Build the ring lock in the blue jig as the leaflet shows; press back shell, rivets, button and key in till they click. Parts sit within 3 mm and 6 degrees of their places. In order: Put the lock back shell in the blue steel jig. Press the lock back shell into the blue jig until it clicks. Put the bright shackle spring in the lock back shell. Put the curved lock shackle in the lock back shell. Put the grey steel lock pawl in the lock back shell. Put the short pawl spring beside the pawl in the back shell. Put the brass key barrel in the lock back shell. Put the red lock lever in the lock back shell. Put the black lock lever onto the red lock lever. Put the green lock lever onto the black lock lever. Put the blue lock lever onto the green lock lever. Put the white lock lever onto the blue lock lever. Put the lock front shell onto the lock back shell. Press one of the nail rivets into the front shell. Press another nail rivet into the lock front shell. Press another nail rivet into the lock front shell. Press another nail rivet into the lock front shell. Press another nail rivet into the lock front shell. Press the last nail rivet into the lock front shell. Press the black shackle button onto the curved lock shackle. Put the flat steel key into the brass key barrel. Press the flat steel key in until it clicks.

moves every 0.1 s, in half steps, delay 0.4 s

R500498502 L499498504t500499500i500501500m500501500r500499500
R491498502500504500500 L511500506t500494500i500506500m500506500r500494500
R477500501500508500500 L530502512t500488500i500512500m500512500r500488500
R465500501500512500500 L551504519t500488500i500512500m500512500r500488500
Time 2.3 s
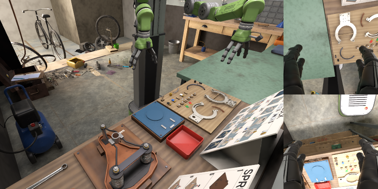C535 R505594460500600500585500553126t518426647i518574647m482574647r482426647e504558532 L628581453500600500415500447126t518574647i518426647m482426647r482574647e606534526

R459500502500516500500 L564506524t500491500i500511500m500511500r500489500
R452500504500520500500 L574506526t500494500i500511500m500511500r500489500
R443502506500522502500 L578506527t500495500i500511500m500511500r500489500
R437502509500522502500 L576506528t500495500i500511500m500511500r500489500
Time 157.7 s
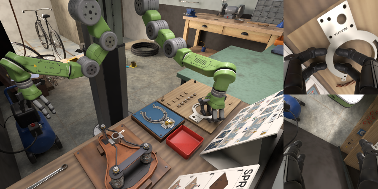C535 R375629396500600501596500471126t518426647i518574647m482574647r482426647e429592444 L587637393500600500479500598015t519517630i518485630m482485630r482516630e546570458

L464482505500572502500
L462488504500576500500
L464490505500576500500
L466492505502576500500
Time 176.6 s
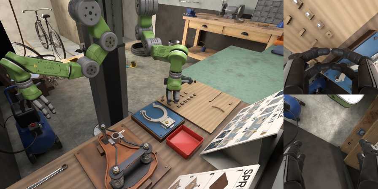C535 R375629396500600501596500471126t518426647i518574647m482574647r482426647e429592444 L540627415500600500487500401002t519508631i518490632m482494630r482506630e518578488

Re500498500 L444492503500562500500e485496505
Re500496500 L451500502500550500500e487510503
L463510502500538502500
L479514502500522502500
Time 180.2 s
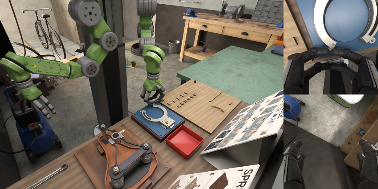C535 R375629396500600501596500471126t518426647i518574647m482574647r482426647e429592444 L516629415501600500411500455002t519508631i518490631m482494630r482506630e510578491

Lt500498498i500504498m500502499r500498499
Lt500501500i500501500m500501500r500499500
Li500499500m500499500r500501500
Lt500502501i500498500m500498500r500502500
Lt500505500i500495499m500495500r500505500
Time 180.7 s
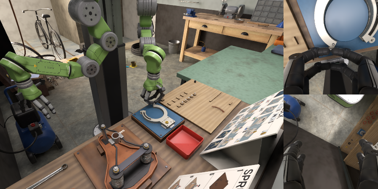C535 R375629396500600501596500471126t518426647i518574647m482574647r482426647e429592444 L516629415500600500411500455002t519508632i518490632m482494630r482506630e510578491

Lt500505499m500494500r500506500
Li500497499
Li500499499m500496500
Lm500498500r500502500
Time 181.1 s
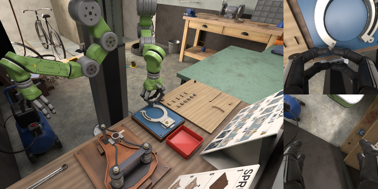C535 R375629396500600501596500471126t518426647i518574647m482574647r482426647e429592444 L516628415500600500411500455004t519510632i518489632m482492630r482508630e510577491

hold
L504492503500498500500
L509482504500496500500
L525478507500490500500
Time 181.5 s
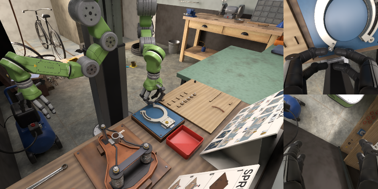C535 R375629396500600501596500471126t518426647i518574647m482574647r482426647e430592444 L516628415500600500411500455012t519514631i518486631m482487630r482513630e510577491

L550484515500482500500
L574494520500474500500
L590500521500466500500
L595504522500460500500
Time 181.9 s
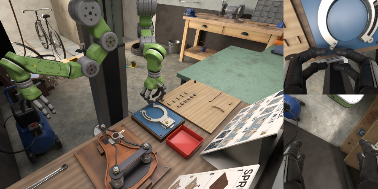C535 R375629396500600501596500471126t518426647i518574647m482574647r482426647e429592444 L517626415500600500412500453012t519514631i518486631m482486631r482514630e511577491

L594506522500460500500
L586510520500466498500
L574512518500472498500
L554518513500480498500
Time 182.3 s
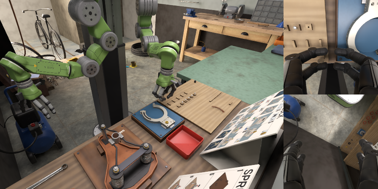C535 R375629396500600500596500471126t518426647i518574647m482574647r482426647e430592444 L534625419500600500424500435012t519514631i518486631m482486631r482514630e515576492

L535524509500486498500
L517522508
hold
L500500502
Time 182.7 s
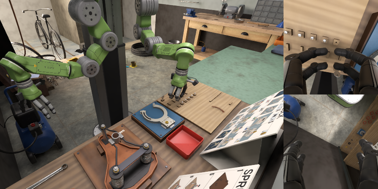C535 R375629396500600501596500471126t518426647i518574647m482574647r482426647e429592444 L552627422499600500443500418012t519514631i518486631m482486631r482514630e520577492

hold
hold
L499504504
L499508506498498500500
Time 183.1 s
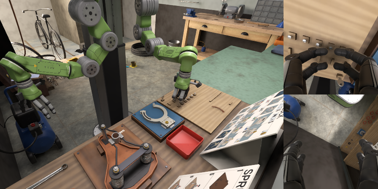C535 R375629396500600501596500471126t518426647i518574647m482574647r482426647e429592444 L555631423500600501446500416012t519514631i518486631m482486631r482514630e522579491

L499508504
L502508502
L502506502
L500506502
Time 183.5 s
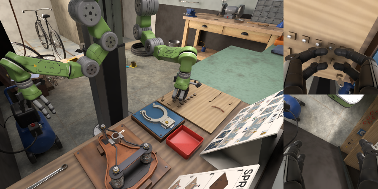C535 R375629396500600501596500471126t518426647i518574647m482574647r482426647e429592444 L555632423500600500446500416012t519514631i518486631m482486631r482514630e521580492

L500506502
L500506502
hold
hold
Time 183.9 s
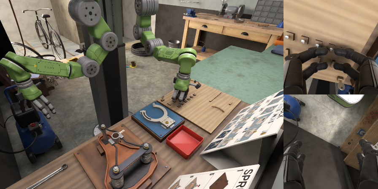C535 R375629396500600501596500471126t518426647i518574647m482574647r482426647e429592444 L555633424500600500447500415012t519514631i518486631m482486631r482514630e521581492

hold
Lt500494500i500505500m500505500r500495500
hold
Li500505500m500505500
Lt500496500i500505500m500505500r500495500
Lt500501500i500501500m500505500r500495500
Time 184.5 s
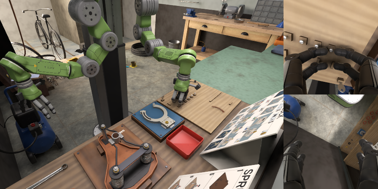C535 R375629396500600501596500471126t518426647i518574647m482574647r482426647e429592444 L555635424500600500447500415012t519514631i518486631m482486631r482514630e521581492

Li500500499m500505500r500495500
Lt500499498i500504498m500502499r500499499
Lt500496497i500506496m500504496r500496496
L500490502
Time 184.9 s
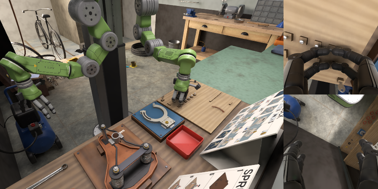C535 R375629396500600501596500471126t518426647i518574647m482574647r482426647e429592444 L555634424500600500447500415003t519509631i518490631m482491631r482509630e521581492

L498476502500502500500t500496498i500506497m500504497r500496497
L483468494500506500500
L458466485500510500500
L436472476500516500500
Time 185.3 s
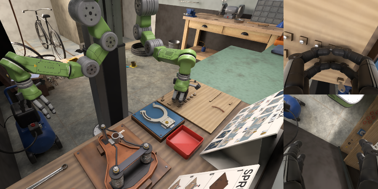C535 R375629396500600501596500471126t518426647i518574647m482574647r482426647e429592444 L555635424500600500447500415002t519509630i518491631m482494631r482507630e521581492

L419480467500520502500
L412486463500524502500
L409488465500526500500
L409486465500528500500
